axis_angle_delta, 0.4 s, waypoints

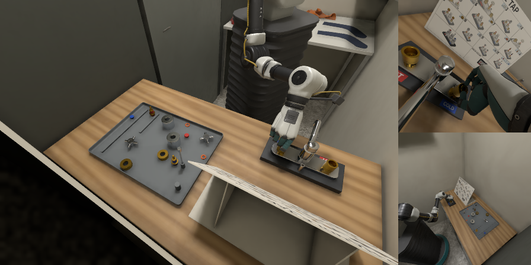R 503 -382 65, 0 0 -100, 56 -83 0, 8, tips 18 31 106, 18 62 108, 7 45 65, -10 42 57, -22 41 52. Base. Camera 710 -798 589, -59 27 -76, 47 88 -4

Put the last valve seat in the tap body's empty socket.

position: 0.0 0.0 0.0; gripper: 1.2; thumb: 0.0 -0.3 0.0; index: -0.1 0.4 0.0; middle: 0.0 0.0 0.0; ring: 0.0 0.0 0.0; little: 0.0 0.0 0.0
base: 0.0 0.0 0.0
